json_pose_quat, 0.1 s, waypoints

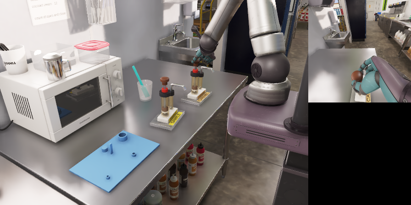R 440 -335 226, 62 -19 -76, -28 -96 1, 18, tips 21 25 124, 16 70 125, 7 45 62, -10 43 56, -22 42 51. Base. Camera -24 889 660, 45 -76 -46, -87 -50 -3
{"arm": {"position": [0.440, -0.335, 0.226], "rotation": [0.052, 0.930, -0.131, 0.340], "gripper": 0.018, "thumb": [0.021, 0.025, 0.124], "index": [0.016, 0.070, 0.125], "middle": [0.007, 0.045, 0.062], "ring": [-0.010, 0.043, 0.056], "little": [-0.022, 0.042, 0.051]}, "base": [0.000, 0.000, 0.000]}

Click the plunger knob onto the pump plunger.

{"arm": {"position": [0.441, -0.334, 0.235], "rotation": [0.047, 0.931, -0.133, 0.336], "gripper": 0.004, "thumb": [0.017, 0.039, 0.121], "index": [0.017, 0.055, 0.122], "ring": [-0.011, 0.043, 0.056]}, "base": [0.000, 0.001, 0.000]}
